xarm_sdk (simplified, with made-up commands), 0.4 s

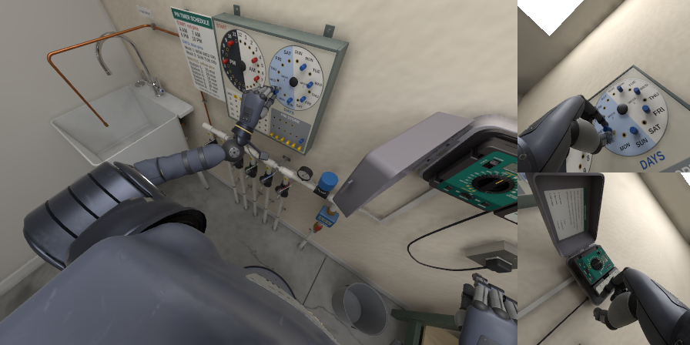R 384 -310 1084, 94 -13 -32, 35 31 88, 11, tips 15 28 125, 16 64 125, 6 44 75, -10 40 66, -21 39 60. L 555 307 1210, 100 -2 0, 0 0 -100, 1, tips 15 -36 124, 16 -58 125, 7 -45 62, -10 -43 56, -22 -42 51. Base. Head 36 55. Camera 108 42 1516, 46 34 -82, 59 -81 0
right.set_servo_cartesian([384.3, -310.1, 1084.2, 110.1, 19.8, 89.4])
right.set_gripper_position(95)
right.move_thumb(15.0, 28.4, 124.7)
right.move_index(15.5, 64.3, 125.0)
right.move_middle(6.2, 44.0, 74.7)
right.move_ring(-9.7, 40.2, 66.3)
right.move_little(-21.3, 39.2, 59.7)
left.set_servo_cartesian([554.9, 307.1, 1210.5, -90.0, 0.0, -90.9])
left.set_gripper_position(6)
left.move_thumb(15.1, -35.7, 123.9)
left.move_index(15.8, -58.1, 125.3)
left.move_middle(6.7, -44.8, 62.4)
left.move_ring(-10.2, -42.6, 55.7)
left.move_little(-22.1, -41.8, 50.5)
base.move(0.0, 0.0, 0.0)
head.move(35.9, 55.1)

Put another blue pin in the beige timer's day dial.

right.set_servo_cartesian([384.4, -310.0, 1084.2, 110.1, 19.8, 89.4])
right.set_gripper_position(93)
right.move_thumb(15.6, 28.6, 124.2)
right.move_index(15.3, 64.7, 125.0)
right.move_middle(6.1, 44.0, 74.6)
right.move_ring(-9.7, 40.3, 66.8)
right.move_little(-21.1, 39.9, 59.5)
left.set_servo_cartesian([572.5, 306.8, 1210.3, -90.0, 0.0, -90.9])
left.set_gripper_position(0)
left.move_thumb(15.6, -41.2, 122.4)
left.move_index(16.3, -52.6, 123.8)
left.move_middle(6.7, -44.8, 62.3)
left.move_ring(-10.7, -42.1, 56.3)
left.move_little(-21.4, -41.4, 50.7)
